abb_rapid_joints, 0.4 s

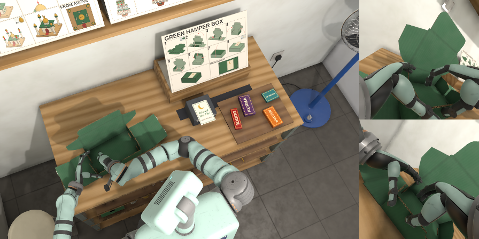R joints 73 6 -70 91 47 -105 111, 469 150 77, 17 4 -98, 95 25 17, 51, tips 14 8 104, 18 71 105, 3 72 105. L joints 14 51 -23 101 142 -25 -3, 488 186 77, 7 -98 -20, -100 -6 -4, 81, tips 13 25 94, 18 -103 96, 1 -104 96. Torso joints 201. Base. Camera -23 136 1604, 32 -23 -92, -46 -88 6
T_ROB_R: MoveAbsJ [72.7,6.5,-69.7,90.9,47.2,-104.6,110.6], vmax, fine, tool0;
T_ROB_R: g_MoveTo 50.7;
T_ROB_R: Set_thumb [13.6,8.3,104.0];
T_ROB_R: Set_index [17.6,71.4,105.3];
T_ROB_R: Set_middle [3.2,71.7,105.1];
T_ROB_L: MoveAbsJ [13.9,50.9,-23.0,100.6,141.6,-25.0,-3.4], vmax, fine, tool0;
T_ROB_L: g_MoveTo 80.6;
T_ROB_L: Set_thumb [13.0,24.7,94.5];
T_ROB_L: Set_index [17.6,-103.1,95.7];
T_ROB_L: Set_middle [1.2,-104.5,96.5];
Set_torso [201.2];
Set_base [0.0,0.0,0.0];

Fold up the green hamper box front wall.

T_ROB_R: MoveAbsJ [72.7,6.9,-68.5,92.9,49.1,-107.5,111.1], vmax, fine, tool0;
T_ROB_R: g_MoveTo 47.4;
T_ROB_R: Set_thumb [14.2,12.5,103.6];
T_ROB_R: Set_index [17.6,71.6,105.3];
T_ROB_R: Set_middle [3.0,72.0,105.3];
T_ROB_L: MoveAbsJ [10.6,44.7,-20.2,100.1,137.9,-22.8,-8.0], vmax, fine, tool0;
T_ROB_L: Set_thumb [13.1,21.8,96.4];
T_ROB_L: Set_index [17.6,-99.1,97.7];
T_ROB_L: Set_middle [1.4,-102.0,97.4];
Set_torso [200.1];
